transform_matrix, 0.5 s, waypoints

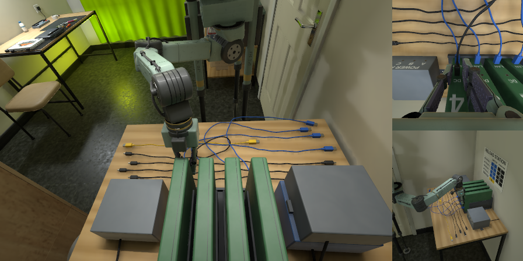R 765 -204 129, 16 -2 -99, 12 99 0, 21. Camera 1054 -142 592, -67 -5 -74, 5 99 -11
matrix: -0.980 0.115 0.164 0.765 0.114 0.993 -0.019 -0.204 -0.165 0.000 -0.986 0.129; gripper: 0.021

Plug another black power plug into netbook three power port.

matrix: -0.975 -0.152 0.161 0.727 -0.150 0.988 0.027 -0.125 -0.163 0.002 -0.987 0.160
